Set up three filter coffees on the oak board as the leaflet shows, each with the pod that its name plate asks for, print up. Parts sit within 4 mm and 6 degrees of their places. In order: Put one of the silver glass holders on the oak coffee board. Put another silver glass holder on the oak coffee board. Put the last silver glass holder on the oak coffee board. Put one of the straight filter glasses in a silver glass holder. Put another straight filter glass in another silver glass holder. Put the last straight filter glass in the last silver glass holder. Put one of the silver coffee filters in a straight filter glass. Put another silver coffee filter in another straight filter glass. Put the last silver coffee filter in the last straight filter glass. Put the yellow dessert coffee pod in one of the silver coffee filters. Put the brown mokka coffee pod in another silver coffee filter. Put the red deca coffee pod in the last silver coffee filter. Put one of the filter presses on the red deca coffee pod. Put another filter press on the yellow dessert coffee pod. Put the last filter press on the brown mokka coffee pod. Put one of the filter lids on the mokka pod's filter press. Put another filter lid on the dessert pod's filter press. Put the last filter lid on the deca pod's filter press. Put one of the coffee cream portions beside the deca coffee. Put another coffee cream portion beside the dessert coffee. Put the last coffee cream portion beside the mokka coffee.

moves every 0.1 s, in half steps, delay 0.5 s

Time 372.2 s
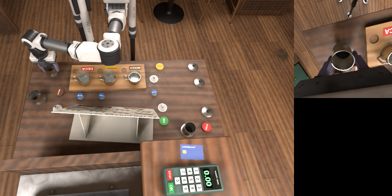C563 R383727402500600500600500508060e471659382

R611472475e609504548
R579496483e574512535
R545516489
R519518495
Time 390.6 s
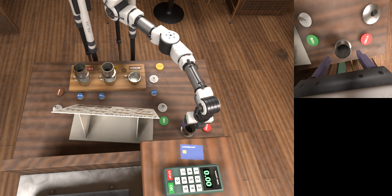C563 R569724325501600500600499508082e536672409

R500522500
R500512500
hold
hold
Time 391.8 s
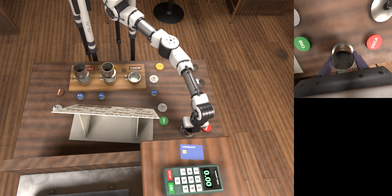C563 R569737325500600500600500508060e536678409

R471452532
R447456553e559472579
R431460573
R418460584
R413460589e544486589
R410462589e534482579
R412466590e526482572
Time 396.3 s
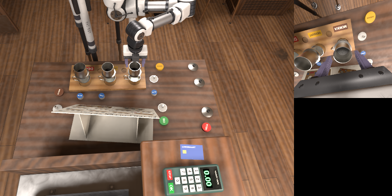C563 R497703399500600499600500508072e559661462

R590554565e478556607
R577570555e477562590
R566582546e475562576
R548592534
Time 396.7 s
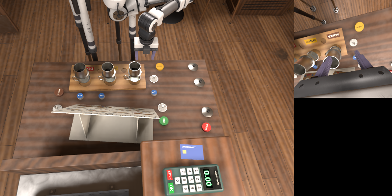C563 R511701409500600499600500508072e558657481

R530598519
R514584508
R505560503
R502530501
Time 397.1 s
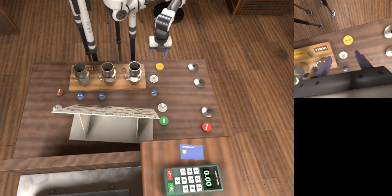C563 R528713421499600500600501508072e553667505

hold
R500502500
hold
R500502500
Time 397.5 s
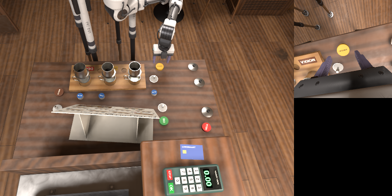C563 R534733425499600500600501508072e549681514

R500510500
R498522499
R499532497e500508500
R499534497500500500486
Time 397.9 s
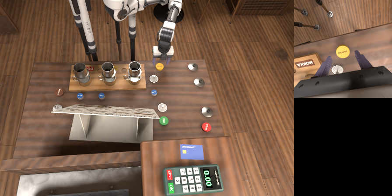C563 R534734425500600500600500508072e549682514

R500528500
R500520500
R500510500
hold
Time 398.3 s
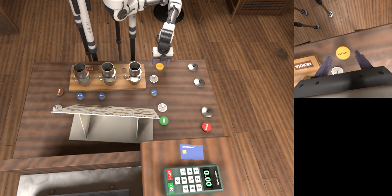C563 R534738425500600500600500508072e549683514

hold
R500500500500500500484
hold
hold
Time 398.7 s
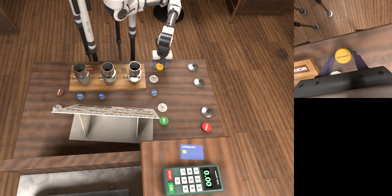C563 R534743425500600500600500508058e549685514

hold
hold
hold
R500476500
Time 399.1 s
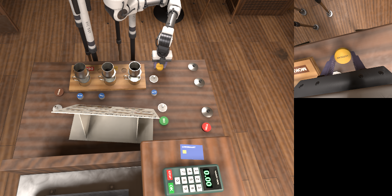C563 R534743425500600500600500508048e549685514

R498448499
R490420497
R482404492
R468396487
R455400482500500500500e516432463
R439410474
R425420469
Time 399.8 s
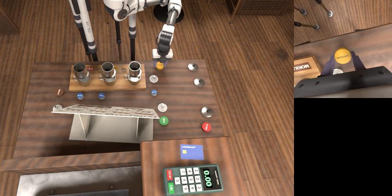C563 R534738425500600500600500508048e549683514

R411432463
R397444458e515430400
R388456455e507424387
R383464455e499428380
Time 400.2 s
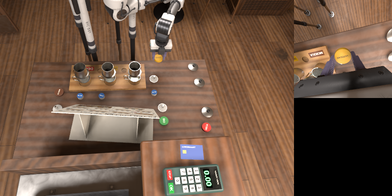C563 R528717422500600500600500508048e552672508

R382470452e487430373
R381474451499502502500e481452358
R381478451e474472347
R382484452e466494341
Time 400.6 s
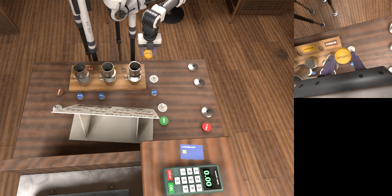C563 R507701414501600500600499508048e556653485

R391498457e458502355
R408514464499500502500e457522372
R442528476e475528419
R475536488
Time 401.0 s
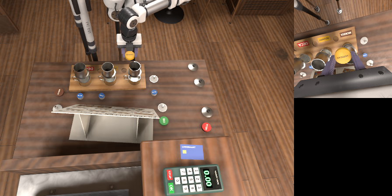C563 R486695406501600501600499508048e554643464

R493524496
R498510499
hold
hold
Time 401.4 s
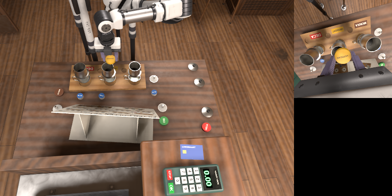C563 R464695397501600501600499507048e545643434

R502512501
R504524500
R504528500
R503522499
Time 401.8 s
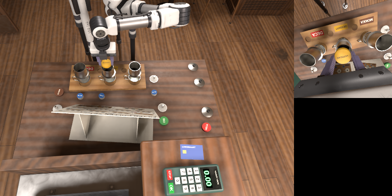C563 R461700395501600500600499507048e544646428

R500514500
hold
hold
hold
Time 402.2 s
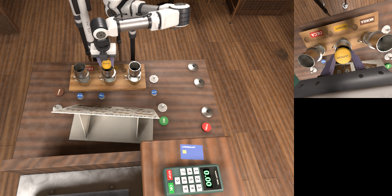C563 R461702395501600500600499507048e545647428

R500500500500500500514
hold
hold
hold
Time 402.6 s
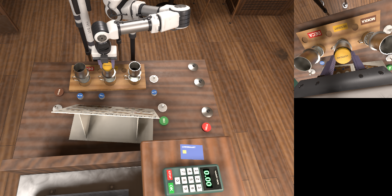C563 R461705395501600500600499507048e545649428

hold
hold
hold
hold
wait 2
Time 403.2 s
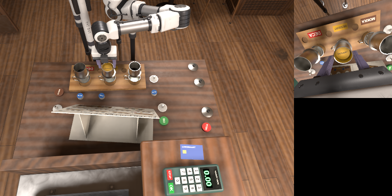C563 R461705395501600500600499507062e545649428

R495476497
R487458490499502502500
R464460475499506502500
R438480456500508500500
R414504437501512498500e424482411
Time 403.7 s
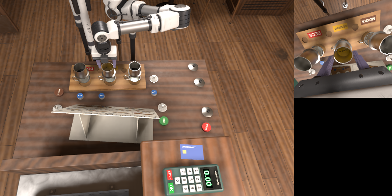C563 R461705395501600500600499507062e545649428

R399522431500516500508e410494403
R391538436499520502500e405508405
R385548447499522502500e403520411
R384556462499522502500e398526420
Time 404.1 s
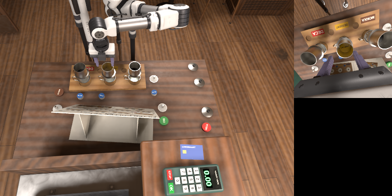C563 R456698392500600500600500505062e539645421

R383562475499522502500e395530429
R383568487497520501500
R385572497497518501500
R392574503499516502500
